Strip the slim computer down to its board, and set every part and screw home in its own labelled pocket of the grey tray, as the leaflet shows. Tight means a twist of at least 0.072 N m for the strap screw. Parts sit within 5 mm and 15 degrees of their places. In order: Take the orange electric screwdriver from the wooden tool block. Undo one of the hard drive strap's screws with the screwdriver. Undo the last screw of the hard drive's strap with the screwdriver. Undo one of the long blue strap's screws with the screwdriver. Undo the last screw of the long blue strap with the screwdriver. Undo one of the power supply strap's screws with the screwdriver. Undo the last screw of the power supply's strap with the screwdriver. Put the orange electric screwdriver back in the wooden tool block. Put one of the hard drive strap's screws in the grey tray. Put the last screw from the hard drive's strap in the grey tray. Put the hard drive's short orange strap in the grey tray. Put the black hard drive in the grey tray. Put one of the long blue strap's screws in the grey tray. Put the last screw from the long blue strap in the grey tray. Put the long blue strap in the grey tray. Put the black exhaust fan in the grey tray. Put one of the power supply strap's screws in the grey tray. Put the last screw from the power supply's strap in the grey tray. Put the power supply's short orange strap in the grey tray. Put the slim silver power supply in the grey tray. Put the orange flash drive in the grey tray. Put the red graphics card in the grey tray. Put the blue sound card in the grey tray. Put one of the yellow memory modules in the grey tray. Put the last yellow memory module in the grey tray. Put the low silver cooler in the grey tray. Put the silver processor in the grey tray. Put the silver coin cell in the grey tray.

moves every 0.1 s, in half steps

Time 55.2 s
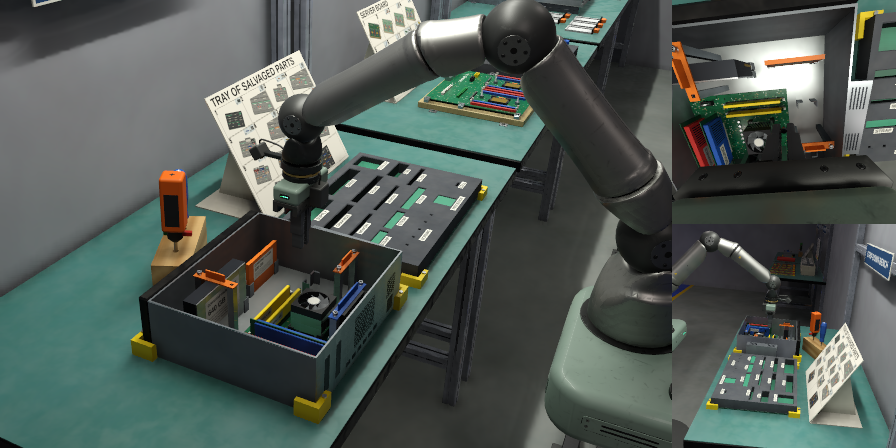C529 R492668534500600500542500591008e564566504

R579506572
R579506572
R579508572
R579508572
R579508572
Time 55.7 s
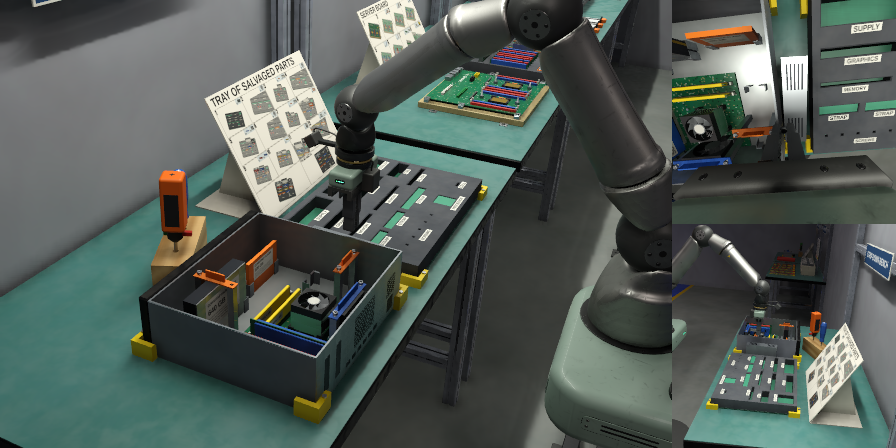C529 R514670554500600500542500591008e574560511

R579508572
R579512570
R579516570
R577522571
R573526568
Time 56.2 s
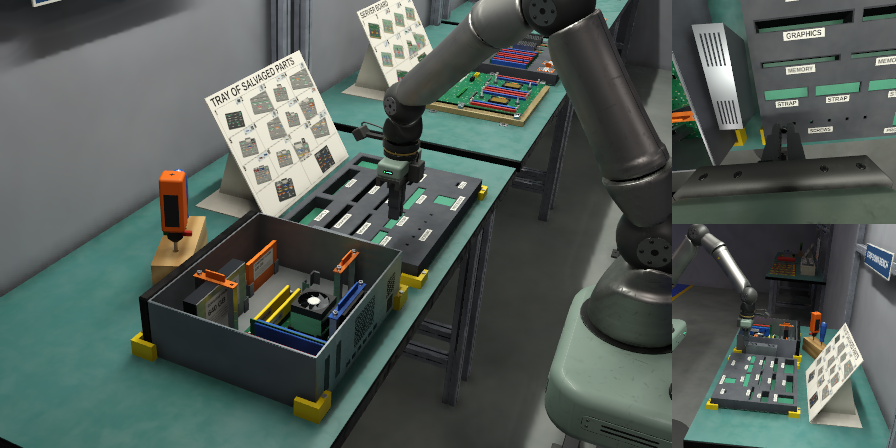C529 R535675574500600500542500591008e580558521

R564536557
R550542544
R529550527
R511546510
R503530503
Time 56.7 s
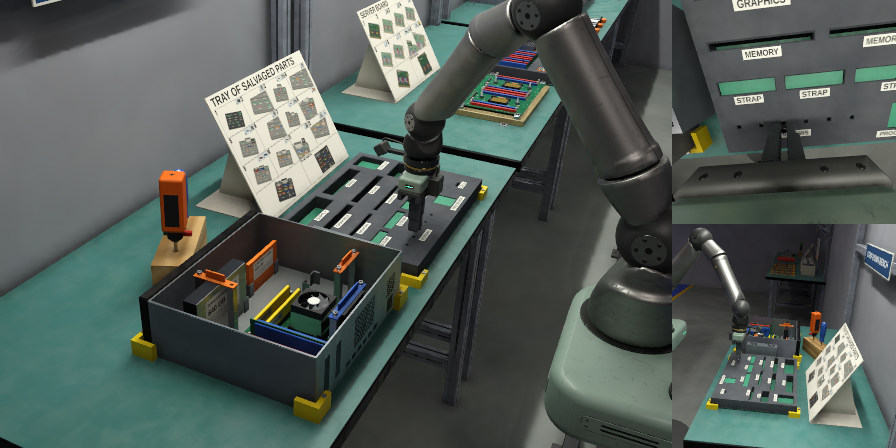C529 R545687582500600500542500591008e579562531

hold
hold
hold
R497504499
R497510497
R497516499
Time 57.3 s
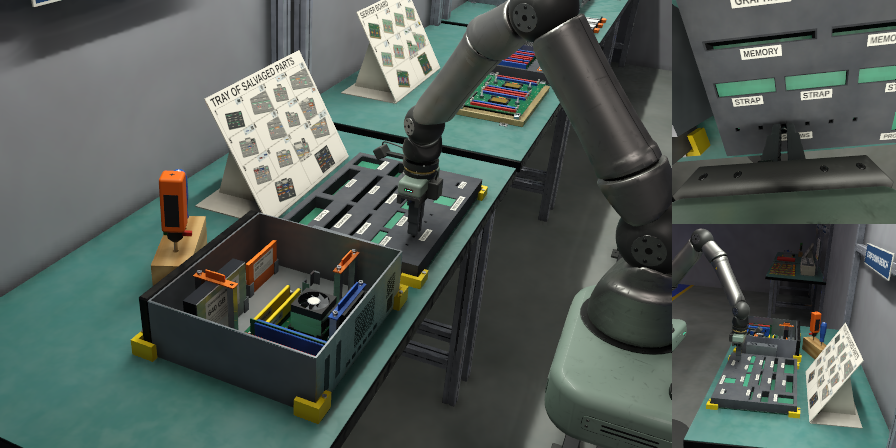C529 R544688582500600500542500591008e578563531

R500516500
R500510500
hold
hold
R500500500499500498513
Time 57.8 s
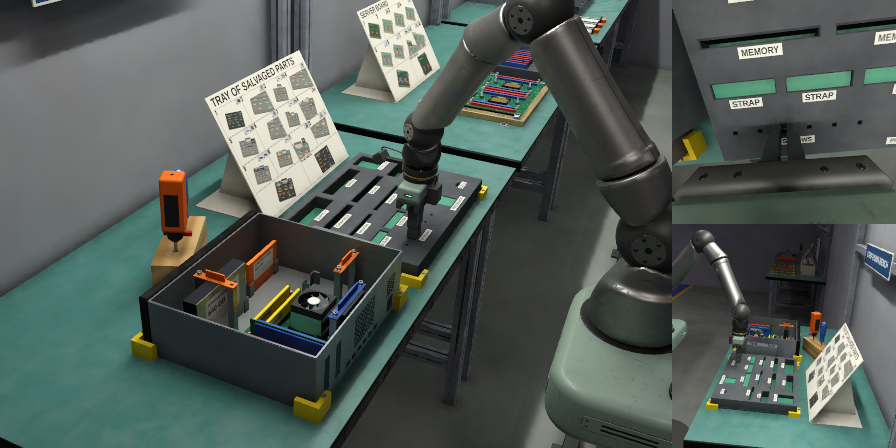C529 R544690582500600500542500591008e577564532

hold
R500500500500500500500
hold
hold
hold
R497476499
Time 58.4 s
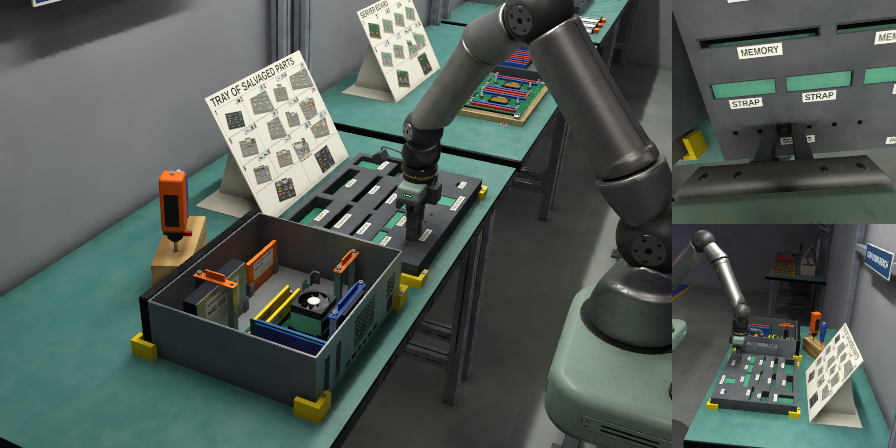C529 R544690582500600500542500591021e577564532

R491452493
R472446482
R453452468e499486459
R437456455
R424462446
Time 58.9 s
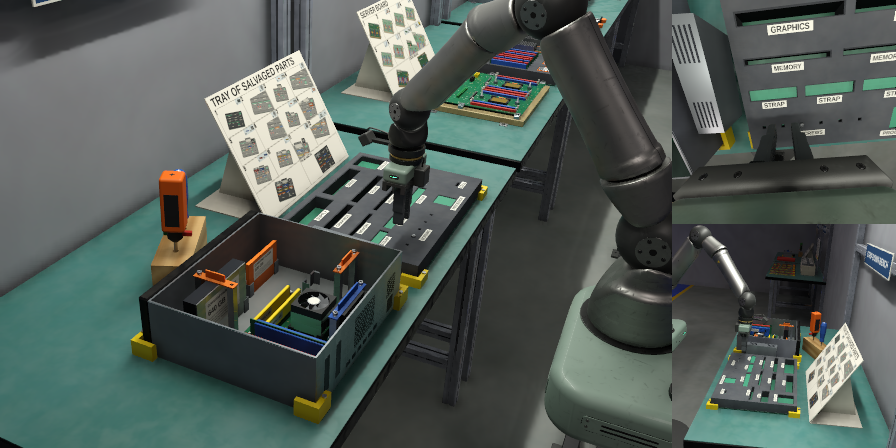C529 R535677575500600500542500591021e578559523

R419470444
R418476442
R415480441
R415482441
R415484441
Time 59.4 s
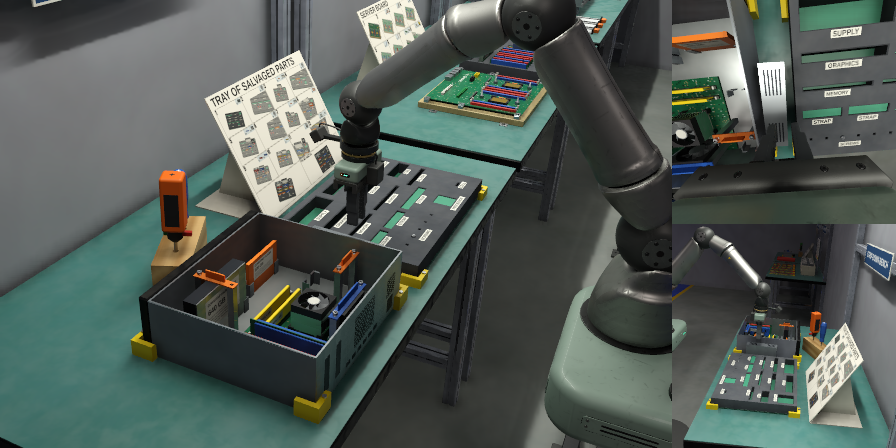C529 R512670559501600500542500591021e572562515

R415484441
R415486441
R417486440
R417486440
R415486441
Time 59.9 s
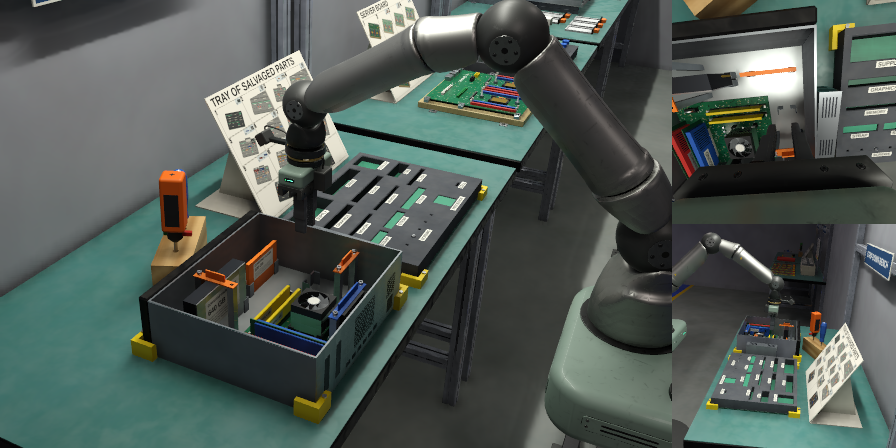C529 R488666543501600500542500591021e562568508

R415486441
R415486441
R415488441
R415490441
R415492441
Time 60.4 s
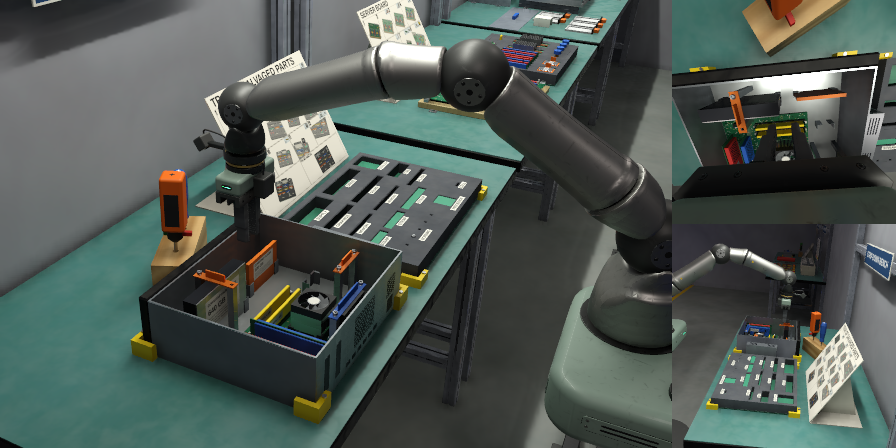C529 R467663528501600500542500591021e549582503

R418496442
R431504452
R446510462
R469522479
R486530493
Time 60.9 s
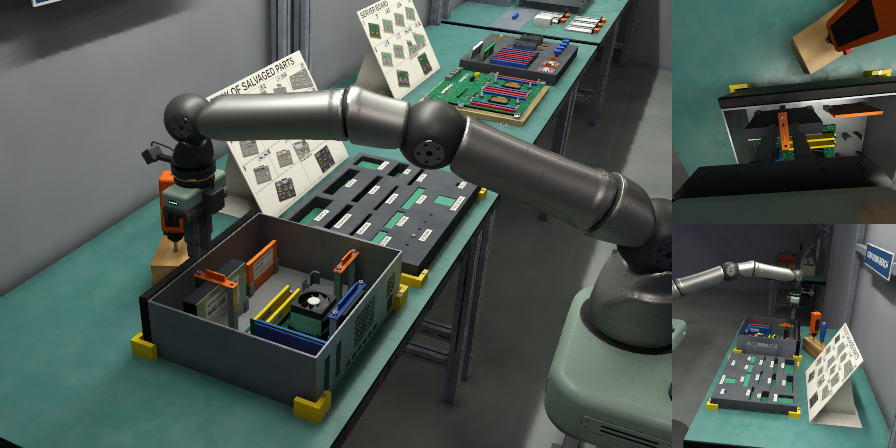C529 R449664514501600500542500591021e538603502

R496520500
hold
hold
R500500500
hold
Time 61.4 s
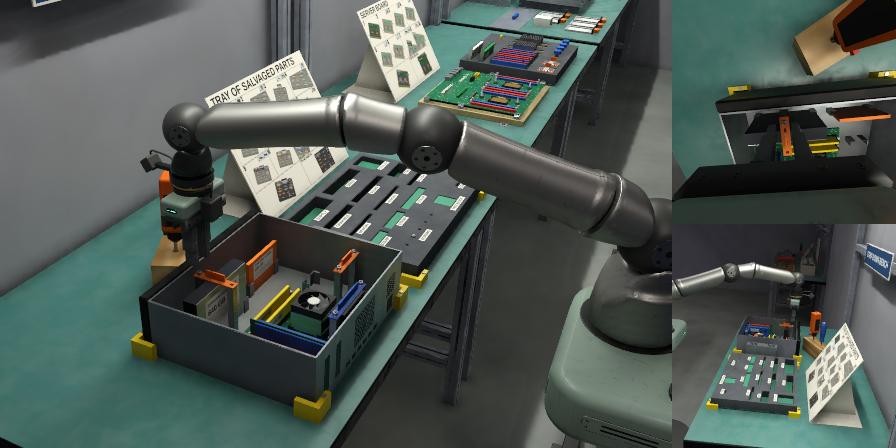C529 R448667514501600500542500591021e537604502

R500508500501498502500
R500520500
R500528500
R500530500
R500522500
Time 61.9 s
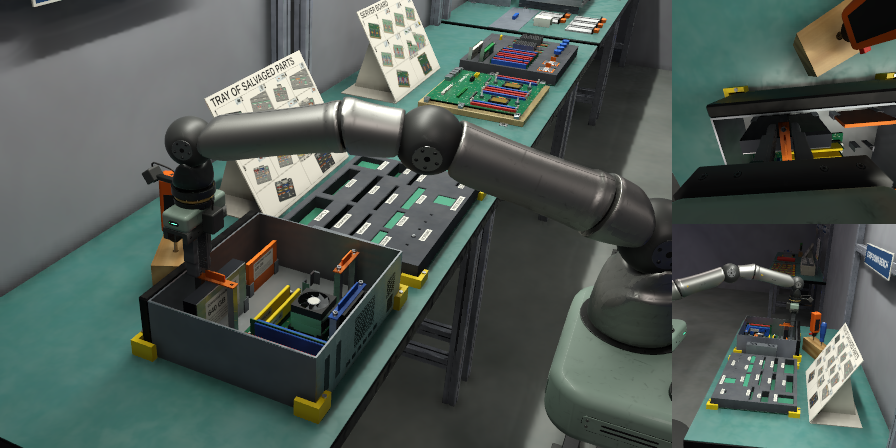C529 R448673514500600500542500591021e537604502

R500510500
hold
hold
R500500500500500500479
hold
hold
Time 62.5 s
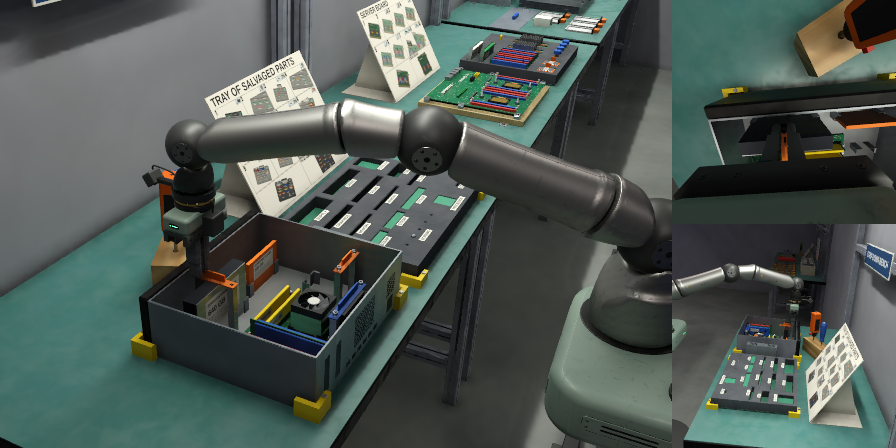C529 R448673514500600500542500591008e537604502

hold
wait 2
R503482501
R509466505
R527466521
R547476538e533430496
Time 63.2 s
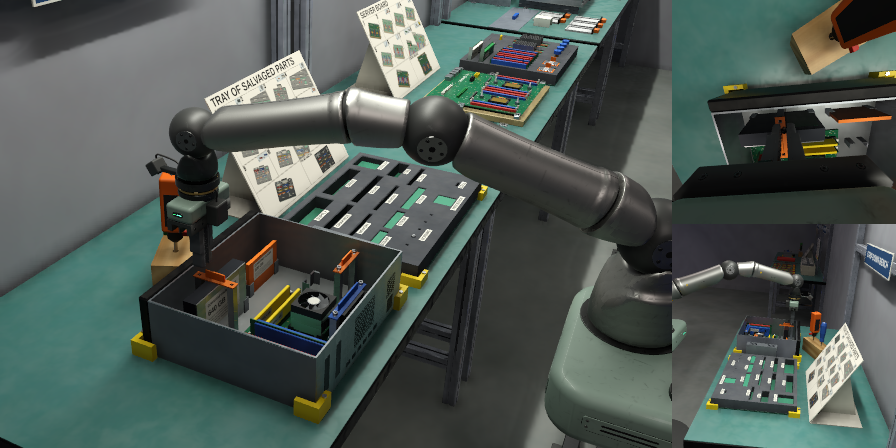C529 R451668516500600500541500591008e539598502

R569484553
R583492560
R588500566
R588502566
R588504566
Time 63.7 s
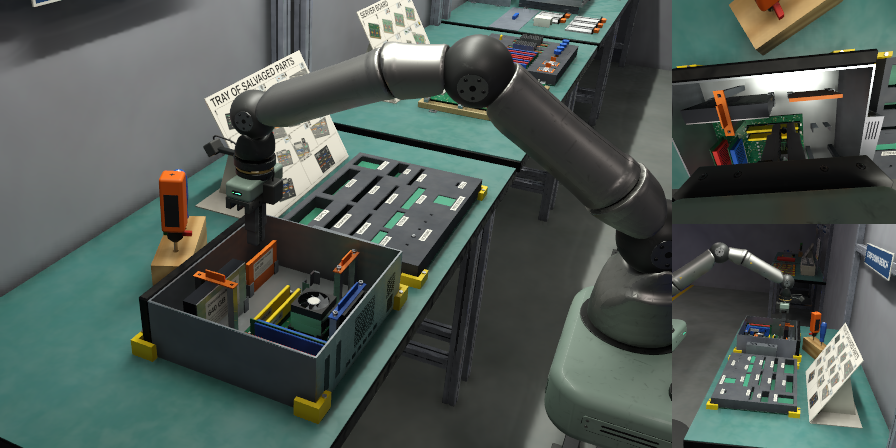C529 R472667533499600500542500591008e553577505

R588506566
R585508565
R585510565
R588510566
R588508566
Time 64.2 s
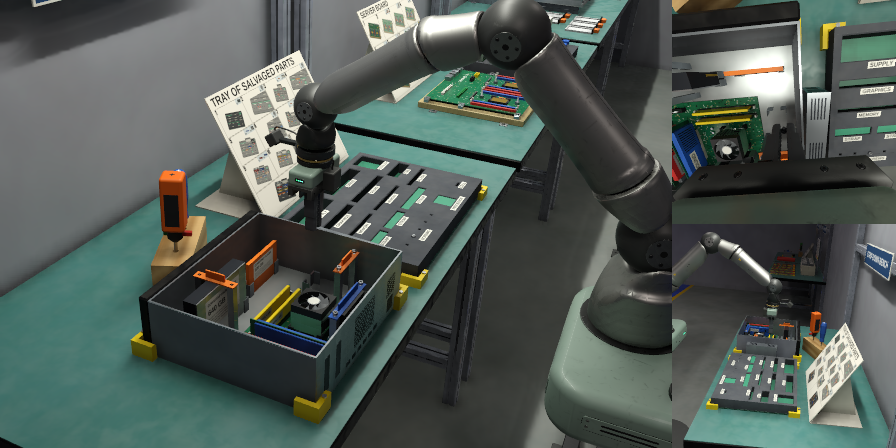C529 R497669551499600500542500591008e565566512

R585508565
R585508565
R588508566
R588510566
R585512565
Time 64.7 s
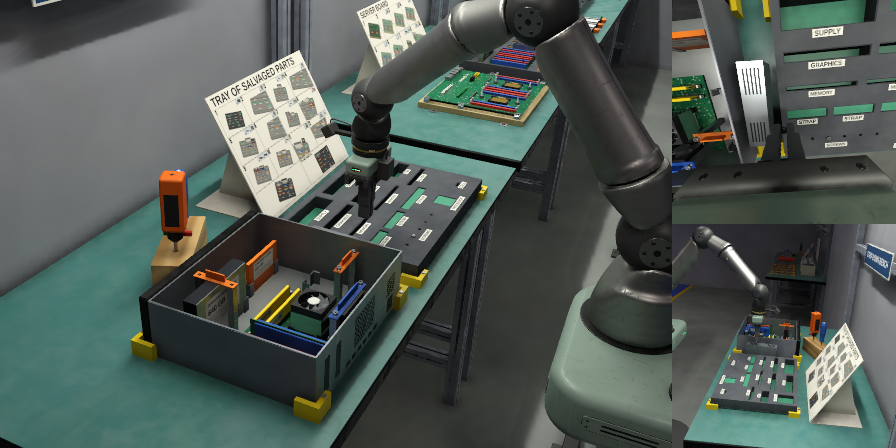C529 R521672570499600500541500591008e575560520

R585516565
R585520565e517498530
R582526563
R572534554
R558540542
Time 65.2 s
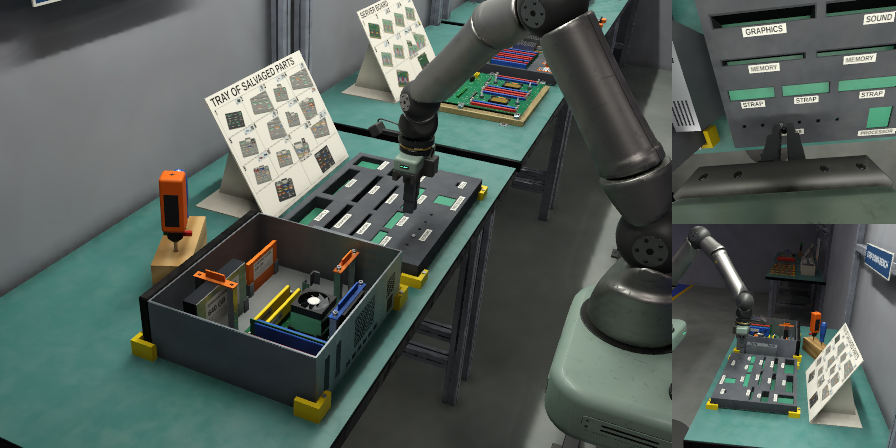C529 R543678587499600500542500591008e580560530

R534544527
R514544511
R505530502
hold
hold
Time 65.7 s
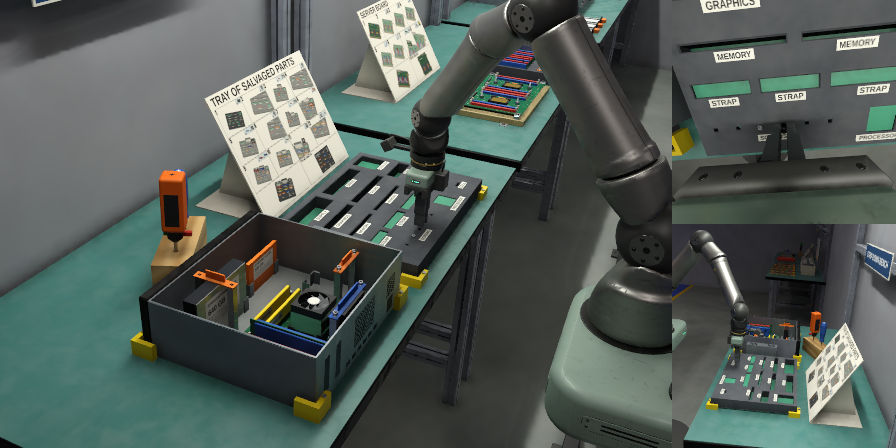C529 R548687591500600500542500591008e579564535

hold
R498506501
R498512501
R498516501
R500516500
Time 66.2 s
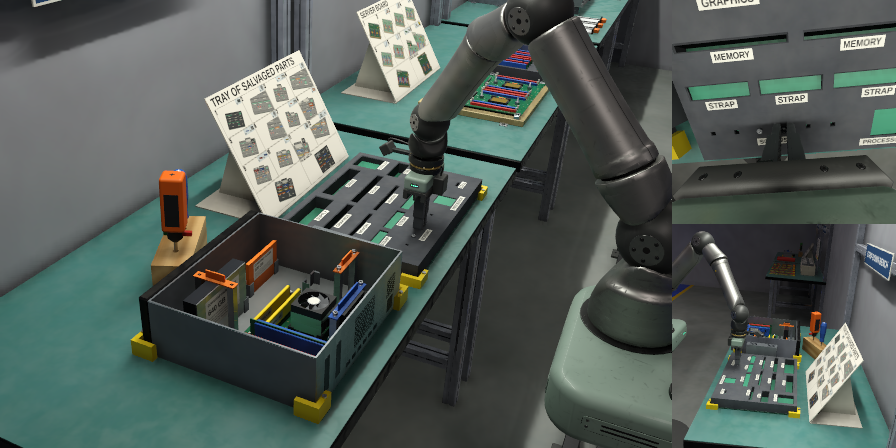C529 R548690591500600500542500591008e578565536

R500510500
hold
hold
R500500500500500500513
hold
hold
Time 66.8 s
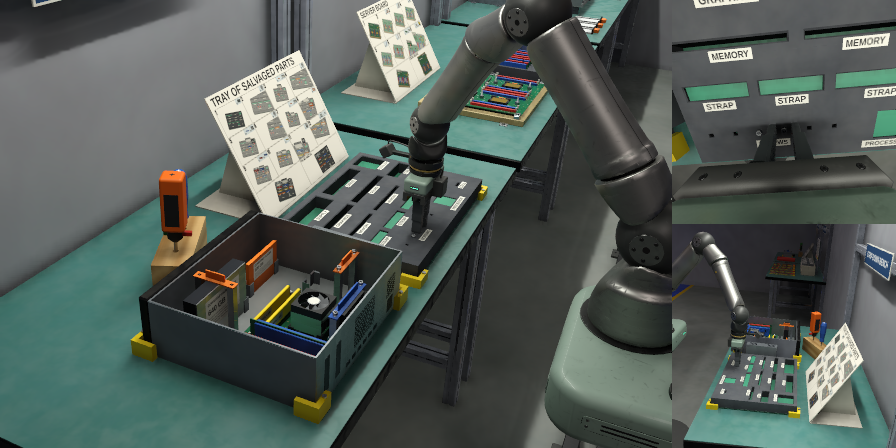C529 R548690591500600500542500591021e577565536

hold
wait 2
R497478497
R490458491
R472452475
R452456460499500498497
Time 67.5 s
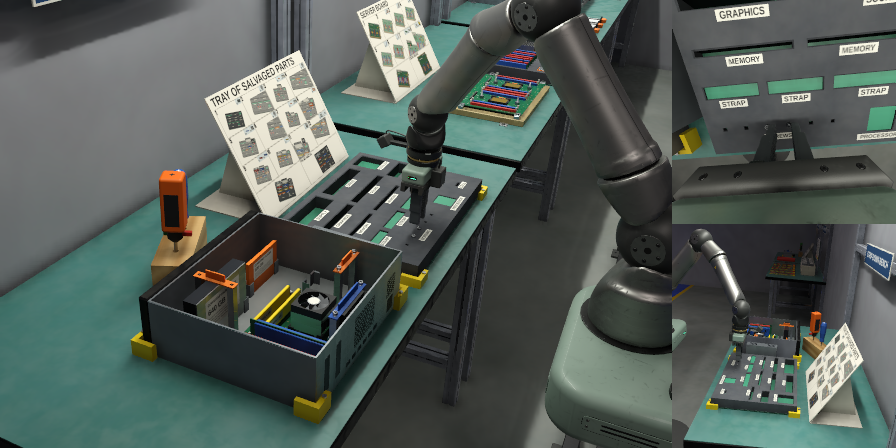C529 R545683588500600500542500591021e579562532

R435460446
R426466436500500500500
R423472433
R420474432
R420478432
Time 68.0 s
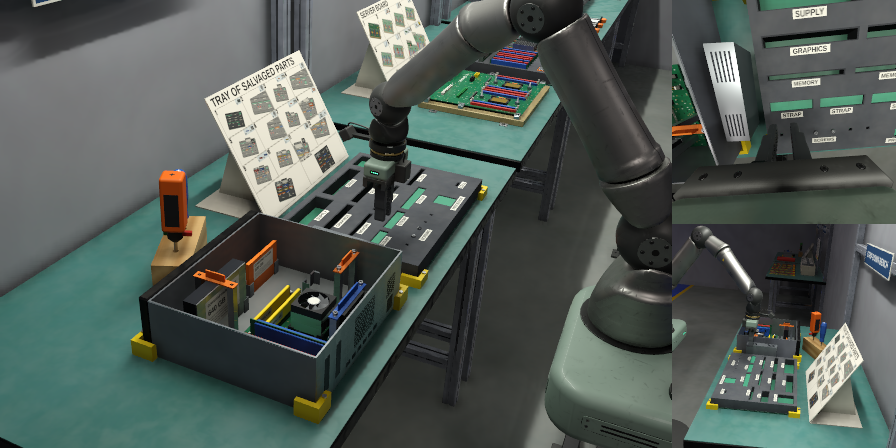C529 R525674571500600500542500591018e576560520

R419480430
R419482430
R419482430
R420480432e470516465
R420480432
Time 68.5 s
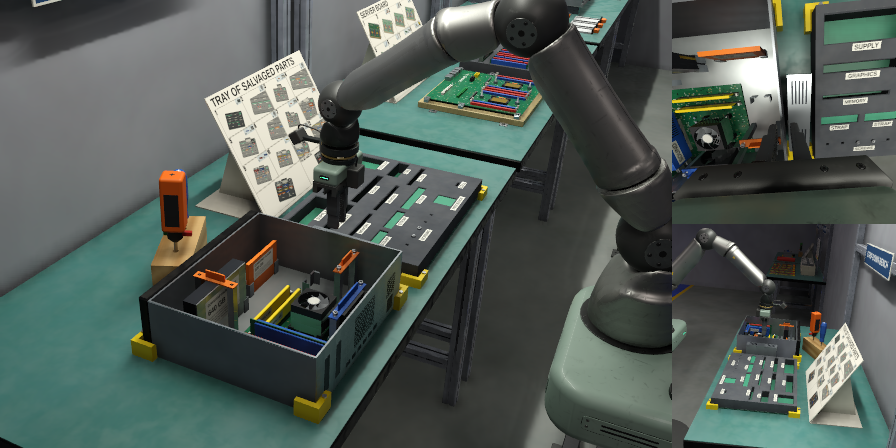C529 R503668552500600500542500591018e569563511

R420482432
R420482432
R419482430
R419482430
R420484432
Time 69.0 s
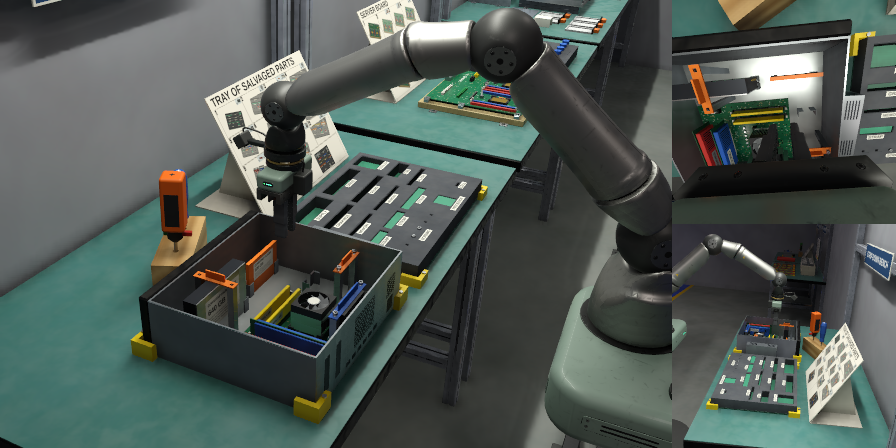C529 R481663533500600500542500591018e559571504

R420486432
R419488430
R420492432
R431500443
R448508455
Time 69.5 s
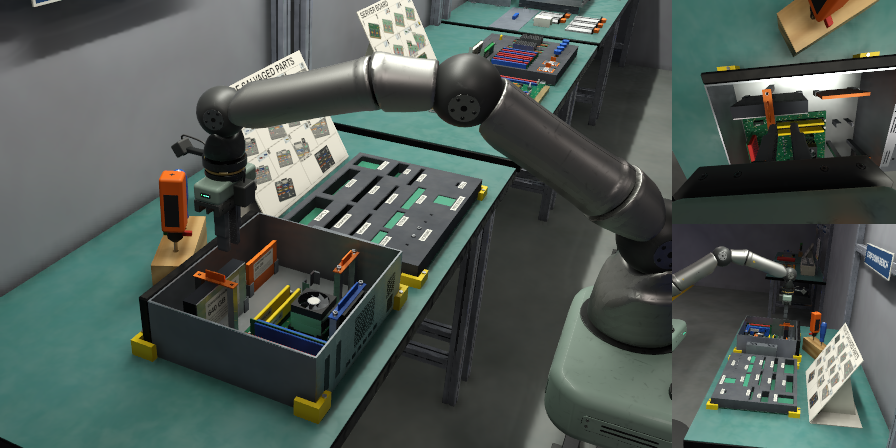C529 R459660514501600500542500591018e547586498

R472520475
R487530490
R495520498
R500506500
hold
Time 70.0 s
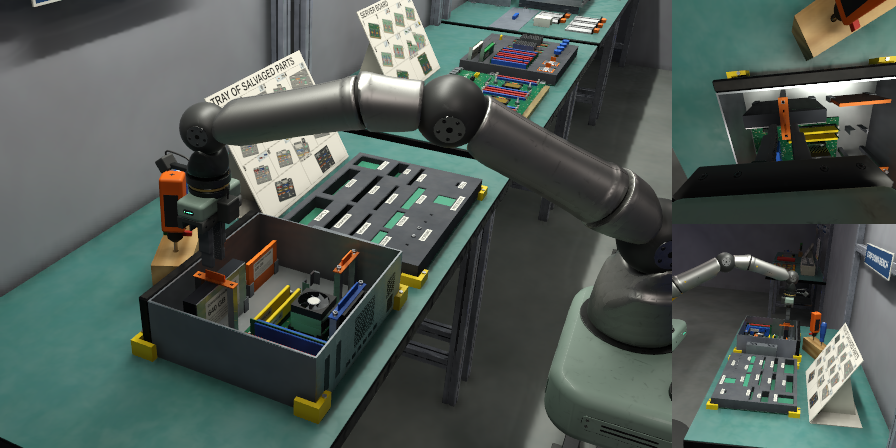C529 R455665511500600500542500591018e543591497

hold
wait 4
R501500502
hold
hold
hold
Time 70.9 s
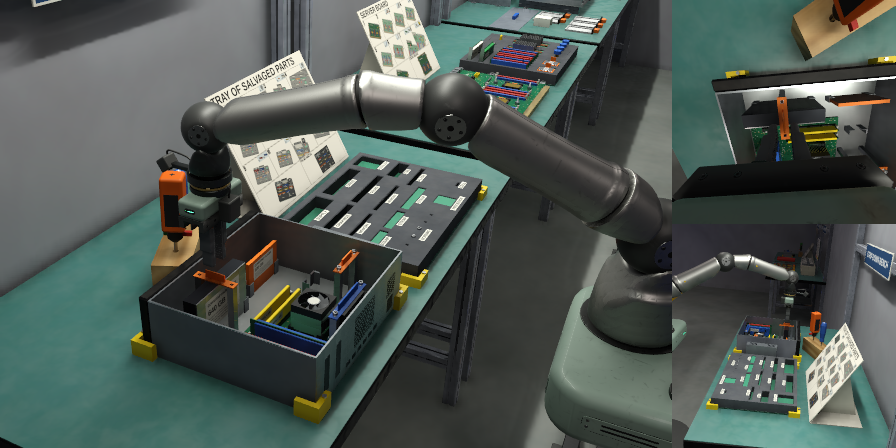C529 R455665511500600500542500591018e543591498

R500518500500502500500
R498534501
R500538500
R500530500
R500518500
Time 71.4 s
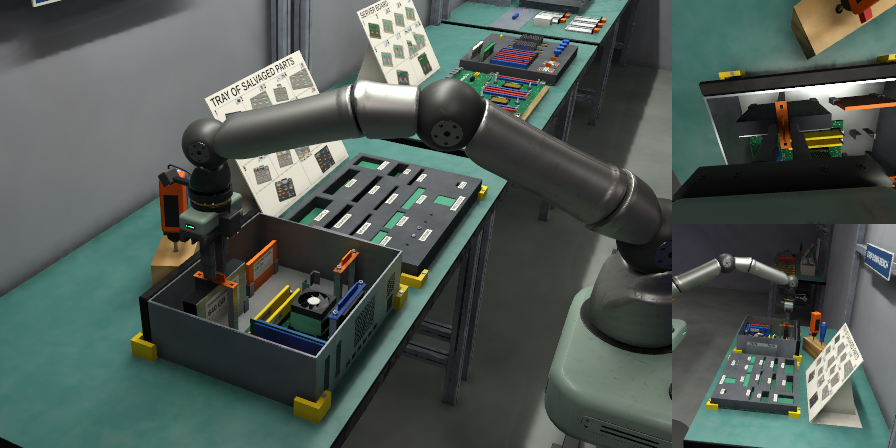C529 R455672511500600500542500591018e542593497

hold
R500500500
R500500500500500500482
R500500500
hold
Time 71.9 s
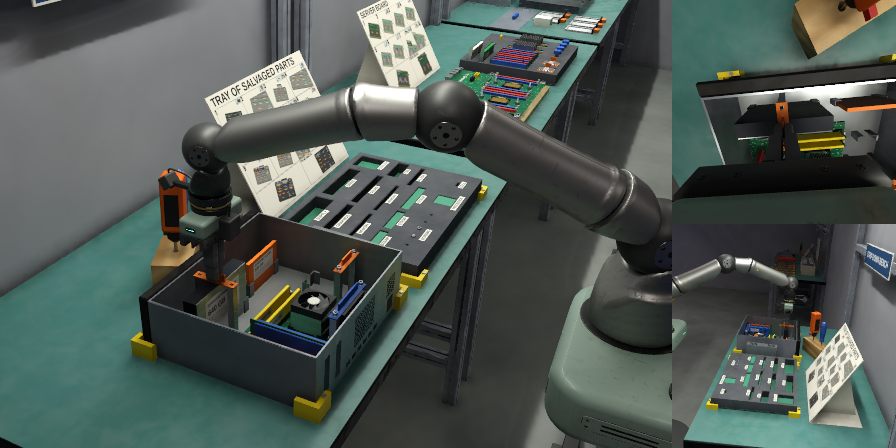C529 R455673511500600500542500591002e542593497

hold
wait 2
R505484507
R513470514500502500500
R529470531500512500500
R542482547500522500500e528456503
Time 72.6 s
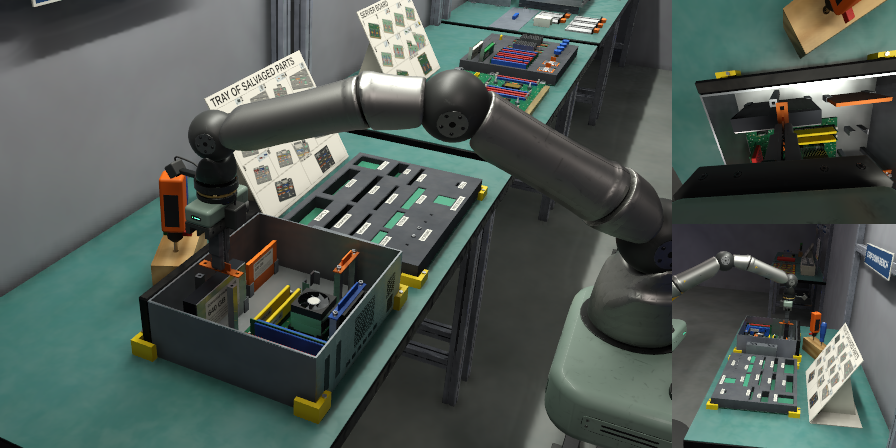C529 R459669515500600500546500589002e545588498

R551488556500528500500
R554492559500534500500
R556496563500536500500
R555498561500536500500
R555500561500536500500
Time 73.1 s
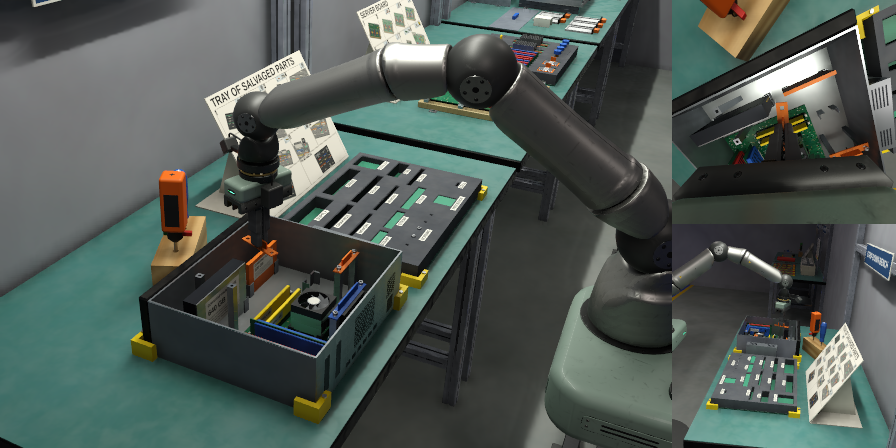C529 R473667531499600500571500570002e553577501

R556502563499536498500
R558504562501536497500
R555504561502536499500
R556504563500536500500
R556504563500536500500
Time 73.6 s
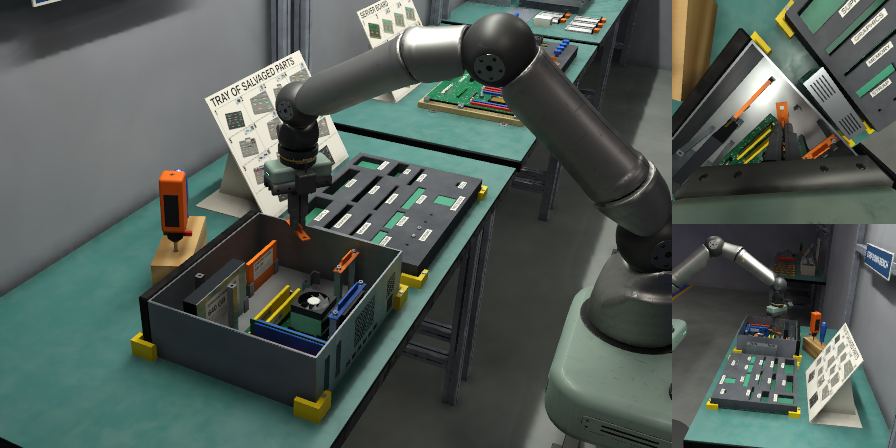C529 R489668549500600500591500542002e559571506

R557504560500536500500
R556502563500536500500
R556504563500536500500
R556506563500536500500
R555504561500534500500e506498515
